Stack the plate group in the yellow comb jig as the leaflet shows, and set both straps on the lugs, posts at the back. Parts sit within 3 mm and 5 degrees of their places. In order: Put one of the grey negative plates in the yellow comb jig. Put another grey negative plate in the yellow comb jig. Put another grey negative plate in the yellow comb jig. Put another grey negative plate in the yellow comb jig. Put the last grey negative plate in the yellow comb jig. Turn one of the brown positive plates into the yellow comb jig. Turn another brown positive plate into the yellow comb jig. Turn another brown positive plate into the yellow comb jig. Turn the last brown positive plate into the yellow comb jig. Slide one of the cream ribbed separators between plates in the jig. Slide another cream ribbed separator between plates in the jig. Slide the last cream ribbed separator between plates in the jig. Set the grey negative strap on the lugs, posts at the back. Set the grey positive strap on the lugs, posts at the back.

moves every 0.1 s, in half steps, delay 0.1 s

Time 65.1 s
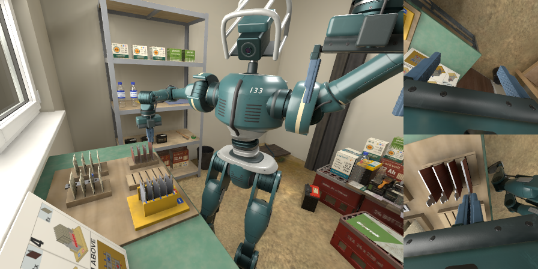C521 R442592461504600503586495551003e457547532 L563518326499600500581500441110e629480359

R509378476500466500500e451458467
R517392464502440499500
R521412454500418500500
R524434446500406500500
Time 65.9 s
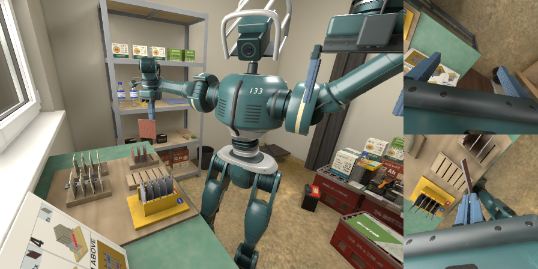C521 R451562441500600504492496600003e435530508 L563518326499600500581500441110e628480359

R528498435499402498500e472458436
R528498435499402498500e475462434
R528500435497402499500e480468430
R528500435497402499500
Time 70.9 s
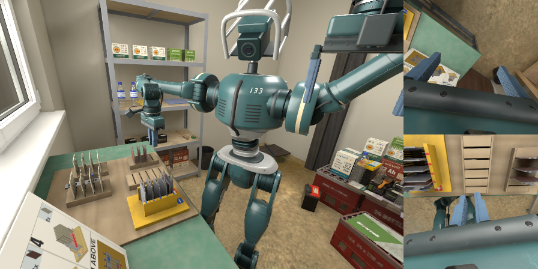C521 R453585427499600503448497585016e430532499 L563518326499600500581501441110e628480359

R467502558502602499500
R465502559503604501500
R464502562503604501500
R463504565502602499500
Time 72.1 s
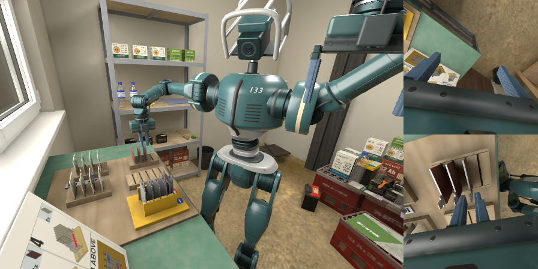C521 R436604458504600503586495551016e451537528 L563518326499600500581501441110e629480358

R500502500500500500500
hold
hold
R500500500500500500485
hold
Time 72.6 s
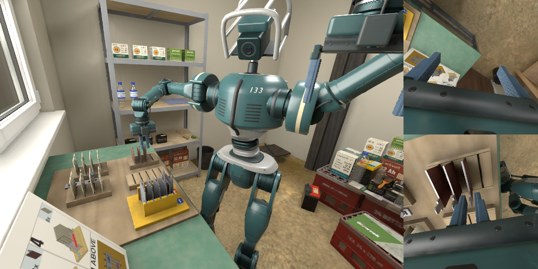C521 R436605458504600503586495551016e450537528 L563518326499600500581501441110e629480358

hold
hold
R500486500
R499462498
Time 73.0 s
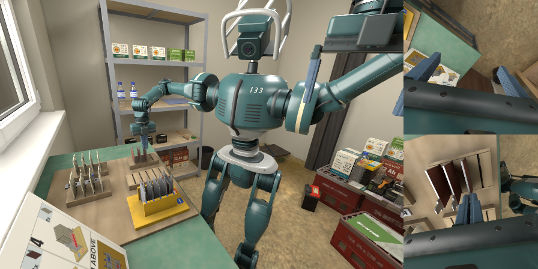C521 R436605458504600503586495551003e451537528 L563518326499600500581500441110e629480358

R499428498
R500398496e500510500
R506382489500488500500
R512378477500466500500
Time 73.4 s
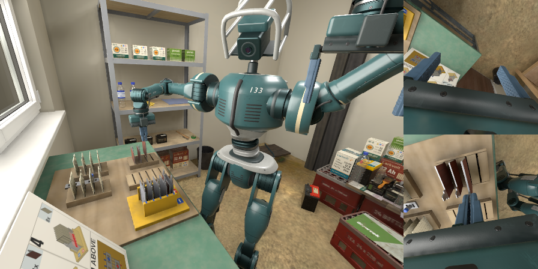C521 R436588457504600503586495551003e450538528 L563518326499600500581500441110e629480359

R517392464500440500500
R521412454500418500500
R526434445501406502500
R530454439500402500500
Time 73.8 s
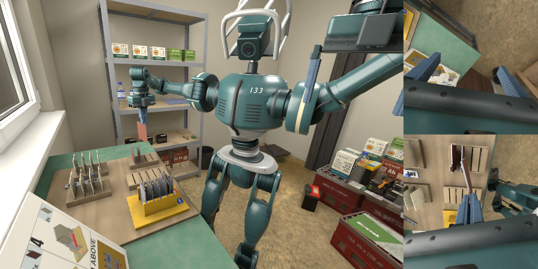C521 R439567449503600504552495585003e440534517 L563518326499600500581500441110e629480359

R531472436500402500500
R530486434500402500500
R530496434498402501500e469476435
R531500436497402499500e475474434
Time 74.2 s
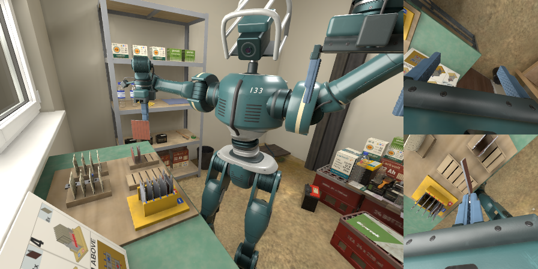C521 R446562435500600505483496598003e432528502 L563518326499600500581500441110e629480359

R530498439497402499500e479478433
R529498437499402498500e479482433
R528500435499402498500e482486429
R530500434499402498500e487484425
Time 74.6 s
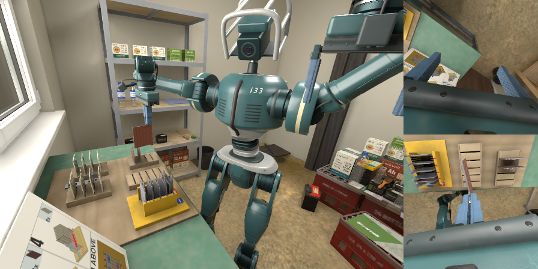C521 R452562422499600503422498563003e427524487 L563518326499600500581500441110e629480359

R531500432498402501500
R534502428498402501500
R536506423499404498500
R537510416499404498500
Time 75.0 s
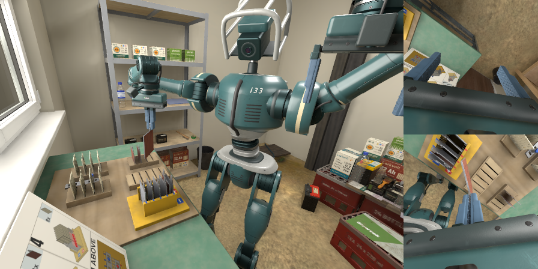C521 R459562407499600502400499496003e426523469 L563518326499600500581500441110e629480359

R535524426499422498500
R527542447500452500500
R513564470498478501500e501524473
R504584489e497532497
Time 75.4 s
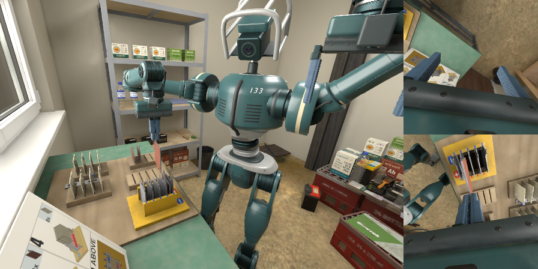C521 R465569393499600502413500450003e427526456 L563518326499600500581500441110e629480359

R500584500e496532506
R499566503500500500500
R500540500
R500516500
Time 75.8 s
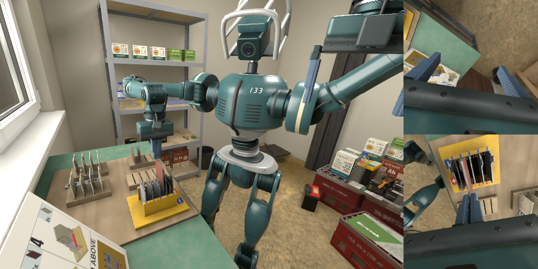C521 R465585393499600502414500449003e426532456 L563518326499600500581500441110e628480359

hold
hold
hold
R500502500
R501506502
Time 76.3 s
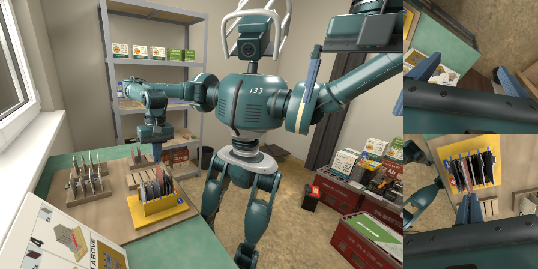C521 R465586393499600501414500449003e426532456 L563518326499600500581500441110e628480359

R501514502
R500522500
R500534500
R502542499
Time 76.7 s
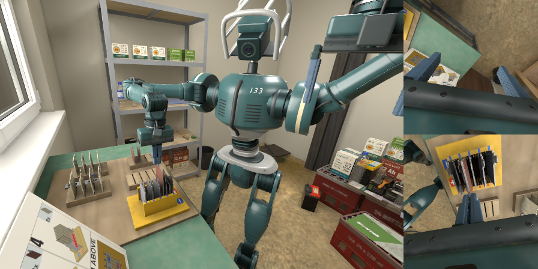C521 R465590393499600502414500449003e426534456 L563518326499600500581500441110e628480359

R500546500
R500544500
R500536500
R500526500
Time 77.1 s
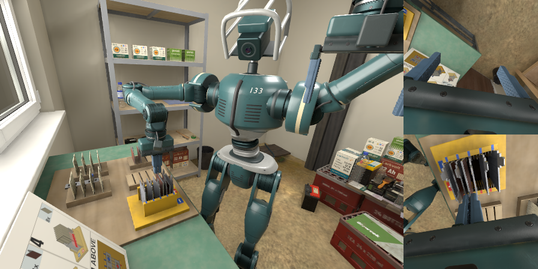C521 R465600393499600501414500449003e426538456 L563518326499600500581500441110e628480359

R500514500
hold
hold
R500500500500500500513
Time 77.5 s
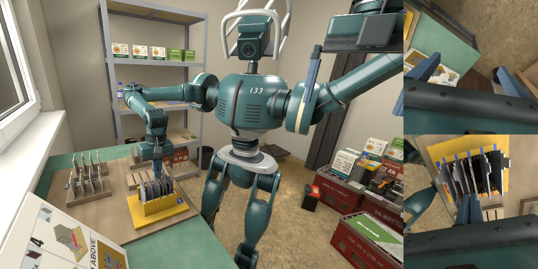C521 R465602393499600501414500449003e426539456 L563518326499600500581500441110e628480359

hold
hold
hold
R500486500
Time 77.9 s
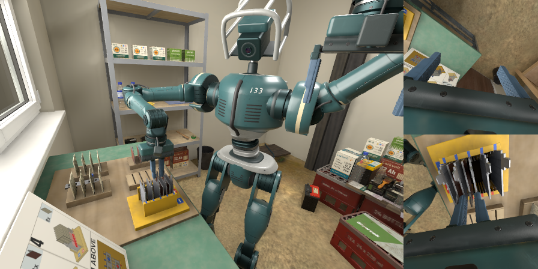C521 R465602393499600501414500449016e426539456 L563518326499600500581500441110e629480359

R500460500
R492438512500512500500
R480430535500532500500
R470442555500556500500e491472569
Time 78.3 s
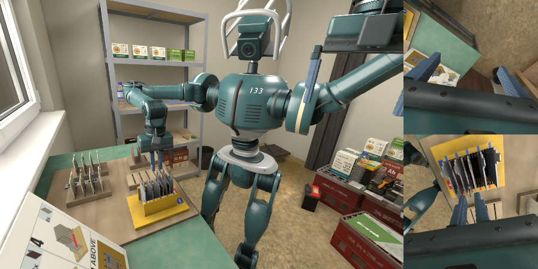C521 R464591396499600501409500458016e426535460 L563518326499600500581501441110e629480359

R462462567500582500500e495478583
R458482569500596500500
R459492566500600500500
R462496563501602502500
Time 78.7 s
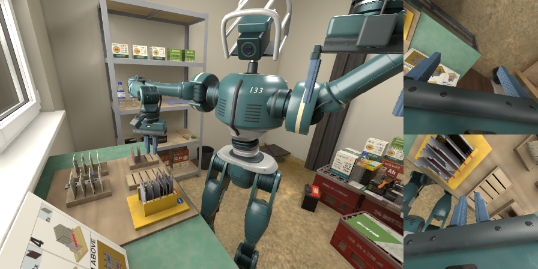C521 R455585410499600501402499522016e425532478 L563518326499600500581501441110e629480358

R465500559503602501500
R466500557502602499500
R466500557502602499500
R466500557503600501500
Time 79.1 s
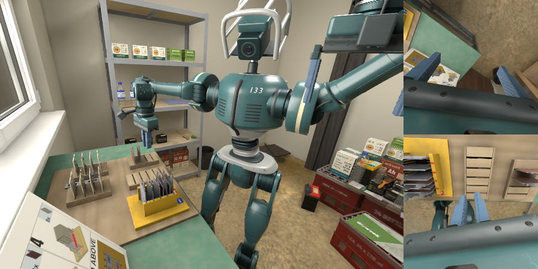C521 R448585423500600503444498583016e428533494 L563518326499600500581501441110e629480358

R466500557503600501500
R466500557501602502500
R465502559500602500500
R463504560502600499500
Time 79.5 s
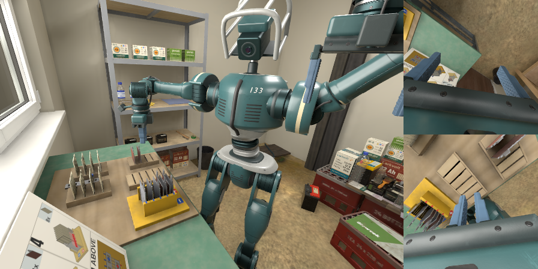C521 R441585435501600503514496599016e434534508 L563518326499600500581501441110e629480358

R460506563502600499500
R457514567502600499500e543504562
R455528572502598499500e549508561 Le498502501
R464550562502574499500e541506548
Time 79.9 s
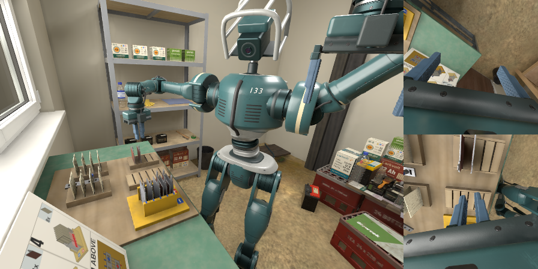C521 R432589449504600503577495564016e444535521 L563518326499600500581501441110e628480359

R479572536500536500500e519500524
R491578515e502498505
R497564503e494500496
R500540500e494500496
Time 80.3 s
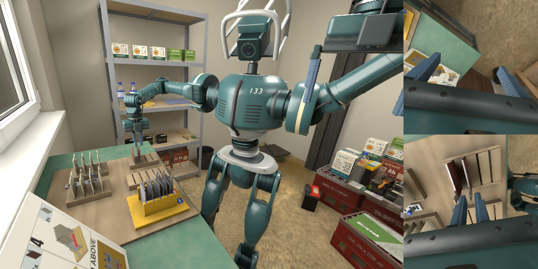C521 R429603454505600503586494551016e446535524 L563518326499600500581501441110e628480359

R500518500e496500500
Re500500500
hold
hold
R502498499500500500485
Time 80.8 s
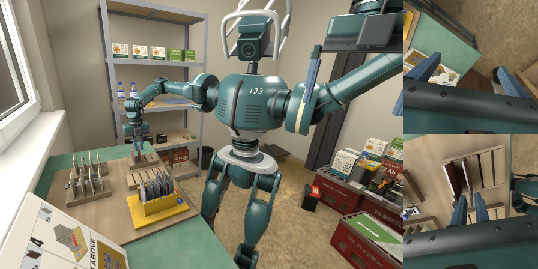C521 R429606454504600503586495551016e446535523 L563518326499600500581500441110e628480359

hold
R500500500
hold
hold
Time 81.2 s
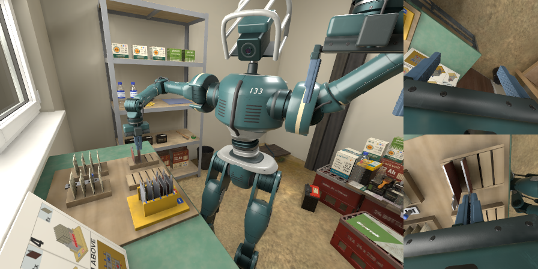C521 R429605454505600503586495551003e446535523 L563518326499600500581501441110e628480359

hold
R498486501
R498462501
R501428497
R502398495
